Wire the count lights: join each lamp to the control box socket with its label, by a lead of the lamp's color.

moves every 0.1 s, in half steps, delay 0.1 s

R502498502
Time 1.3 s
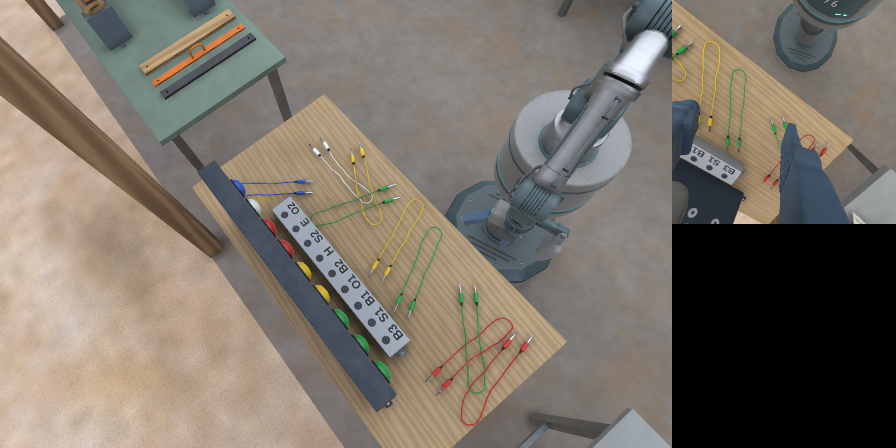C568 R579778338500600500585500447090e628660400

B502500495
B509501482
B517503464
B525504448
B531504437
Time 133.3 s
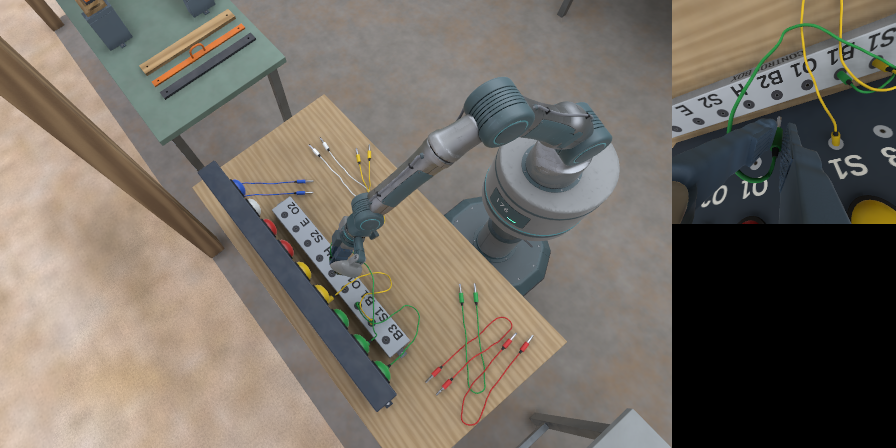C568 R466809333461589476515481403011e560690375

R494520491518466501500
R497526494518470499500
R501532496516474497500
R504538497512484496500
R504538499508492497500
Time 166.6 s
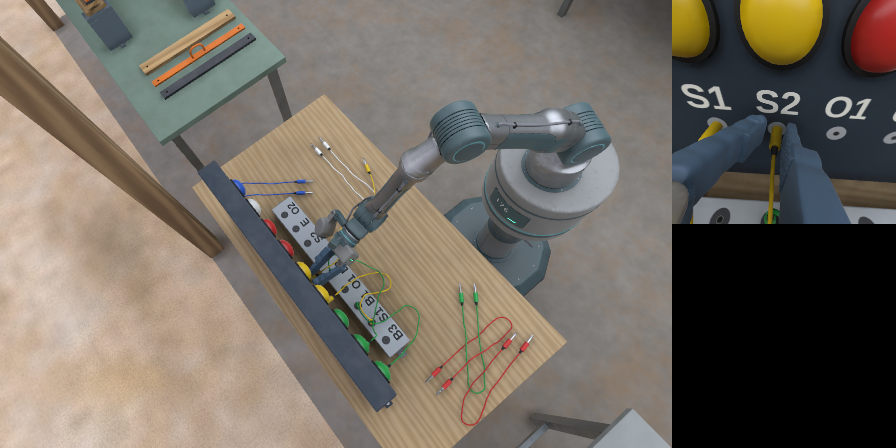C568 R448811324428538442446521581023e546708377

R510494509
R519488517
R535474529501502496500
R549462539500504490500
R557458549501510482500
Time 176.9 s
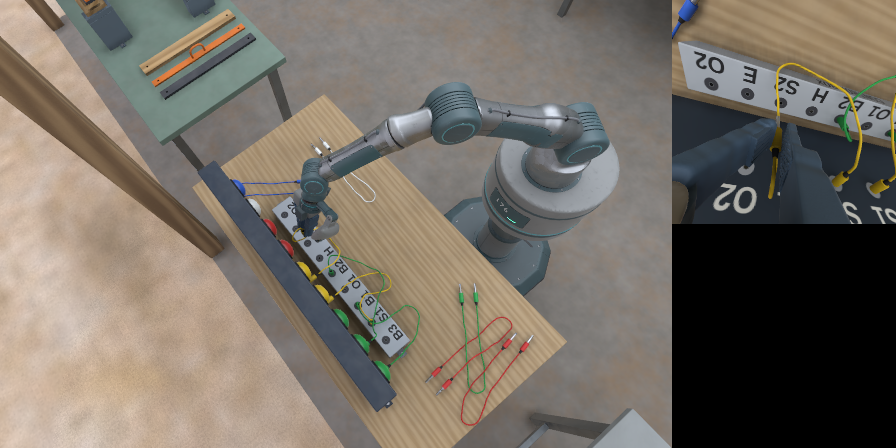C568 R445817359477593472561492422011e542710389

R504532499
R504520501
R504508501
R504504499
hold
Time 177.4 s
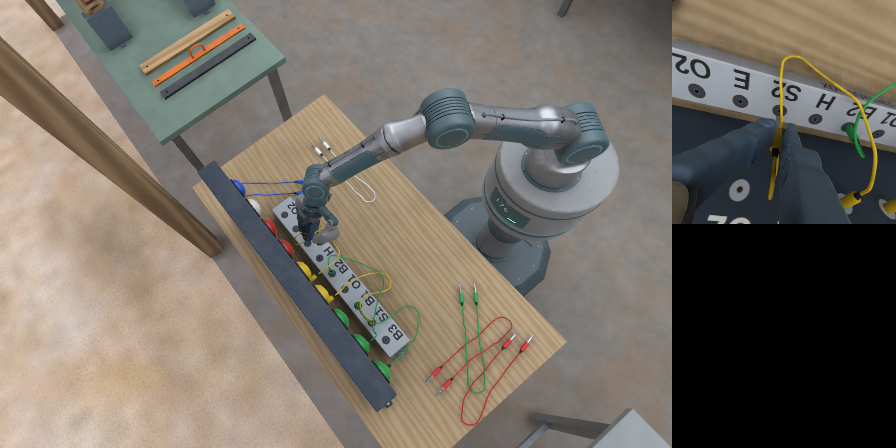C568 R445823359477593472561491421011e540713389

R504498499
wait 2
R502506500498500502500
R502512498496500503500
R504516497
R504512499
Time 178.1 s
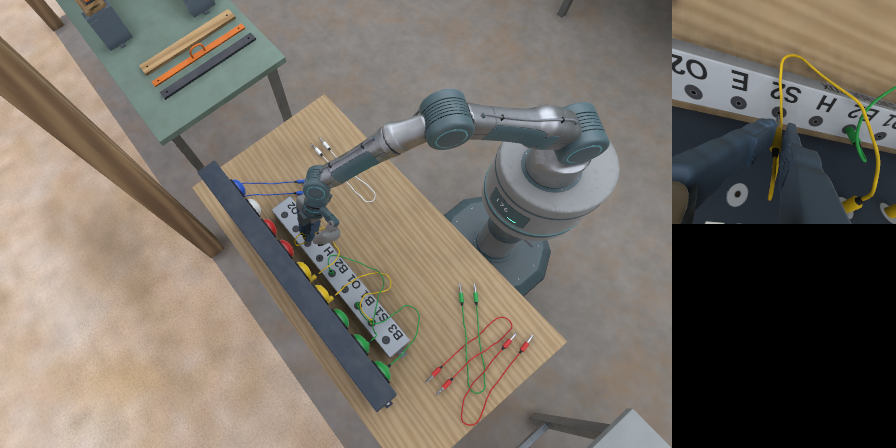C568 R444825358476593471561491422011e540714389

R504510499
R502508500
R502508500
R502508500
hold
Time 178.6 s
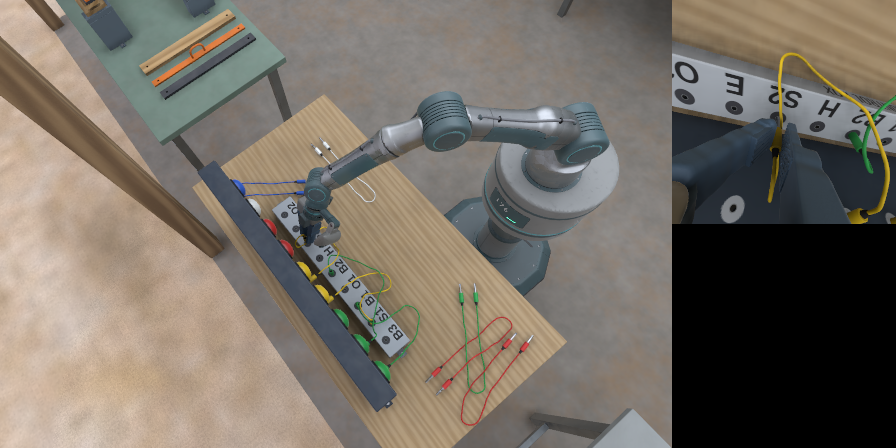C568 R445828358476593471561491422011e539716389

hold
hold
R504506501
R504514499
R504518499500500498500
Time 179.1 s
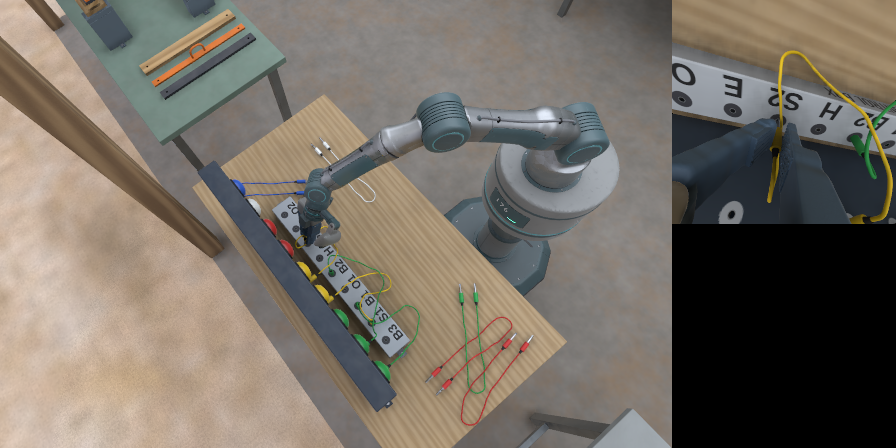C568 R445830358476593471561491422011e538717389

R504518499
R504520499
R504522499
R504524499
R506520499
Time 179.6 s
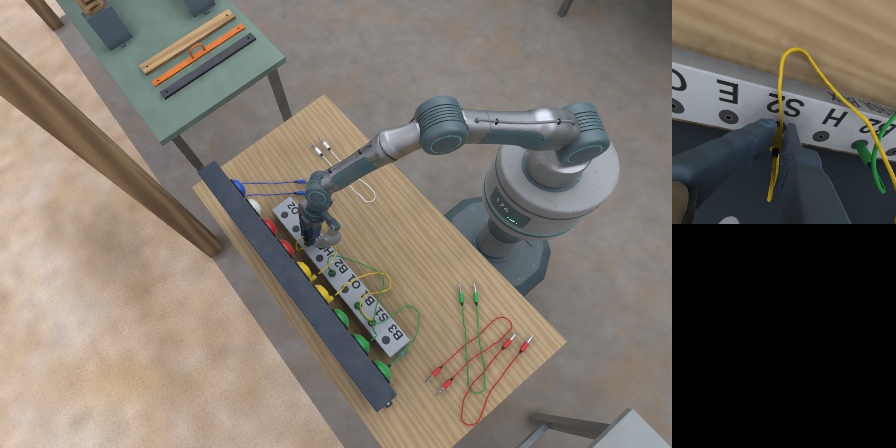C568 R444833358476592470561491422011e537720389

R506518501
R506522499
R506524499501500496500
R506528499
hold
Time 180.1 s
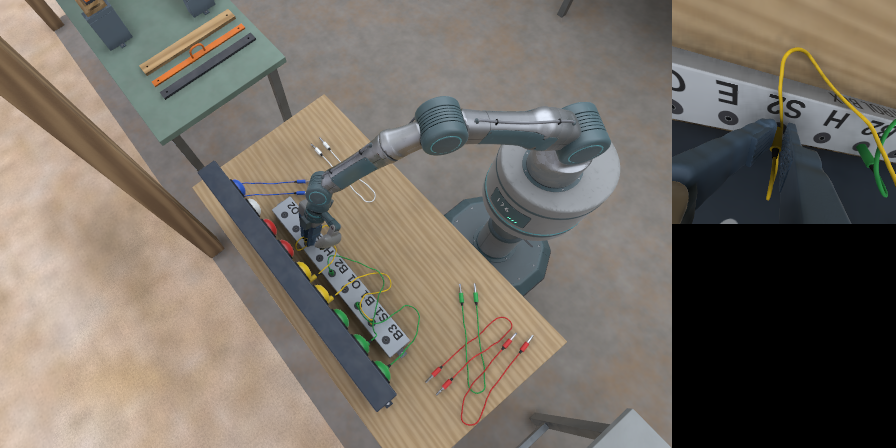C568 R444834358475592470562491422011e537720389

hold
R506512499501500496500
R506500499502500498500
R506498499
hold
hold
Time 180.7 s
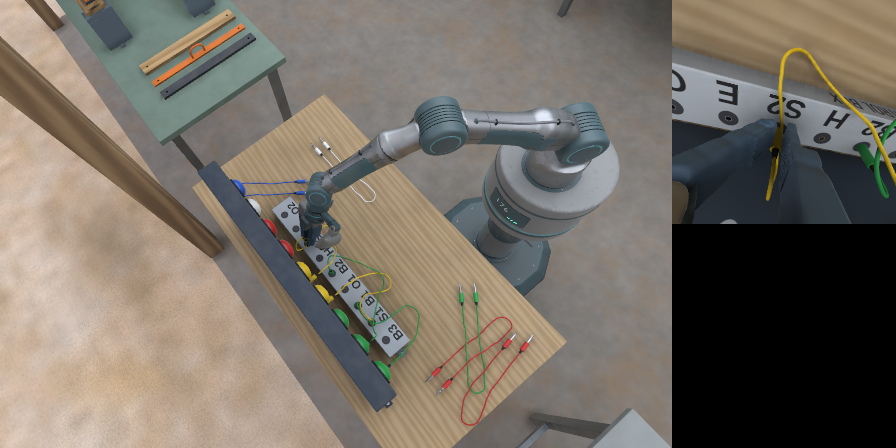C568 R444834358476593471561492421011e537719389

R506498499498500498512
hold
R506498499500500500500
hold
hold
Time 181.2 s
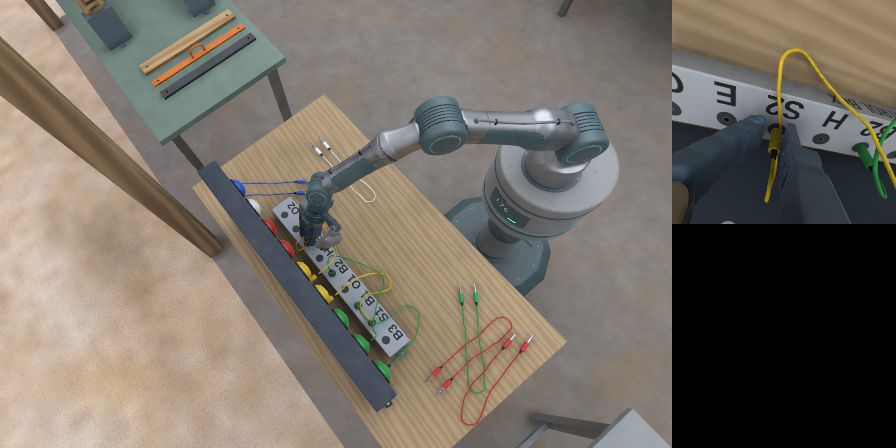C568 R445834358476593471561491421023e538719389

hold
R500496500
R497494496
R497494494
R499494496
R502496500
